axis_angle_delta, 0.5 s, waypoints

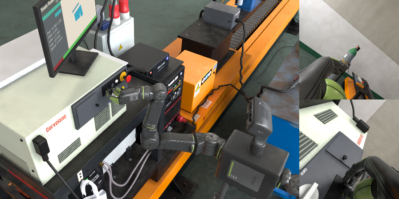R 298 -643 1517, 2 -100 0, 100 2 -2, 10, tips 14 37 124, 24 62 126, 6 62 126, -10 42 56, -22 42 51. L 435 325 1391, 47 -87 -15, -88 -45 -15, 96, tips 15 12 123, 21 -106 124, 4 -106 125, -13 -107 122, -28 -104 102. Camera 1120 113 2415, -63 -42 -65, -56 83 1

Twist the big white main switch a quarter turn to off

right position: -0.6 2.7 -0.6; rotation: -0.01 -1.00 0.01 16.0; gripper: 2.8; thumb: 0.1 -1.1 0.1; index: 0.0 0.7 0.0; middle: 0.0 0.7 -0.1; ring: 0.0 -0.1 0.8; little: 0.1 -0.2 0.6
left position: 0.0 0.1 0.0
